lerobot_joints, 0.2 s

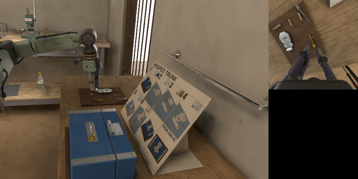R joints -96 95 73 108 -93 -98 13, 596 335 902, 12 9 -99, -42 -90 -14, 21. Torso joints 591. Base. Camera 463 -650 1298, 31 87 -38, 95 -30 10
{"j1.pos": -96.4, "j2.pos": 95.0, "j3.pos": 73.5, "j4.pos": 107.9, "j5.pos": -93.2, "j6.pos": -98.5, "j7.pos": 13.1, "grip.pos": 17, "t1.pos": 591.2, "forward.pos": 0.0, "left.pos": 0.0, "turn_left.pos": 0.0}

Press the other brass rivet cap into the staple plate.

{"j1.pos": -92.8, "j2.pos": 96.0, "j3.pos": 77.3, "j4.pos": 94.9, "j5.pos": -95.5, "j6.pos": -100.3, "j7.pos": 25.6, "grip.pos": 17, "t1.pos": 592.2, "forward.pos": 0.0, "left.pos": 0.1, "turn_left.pos": 0.0}
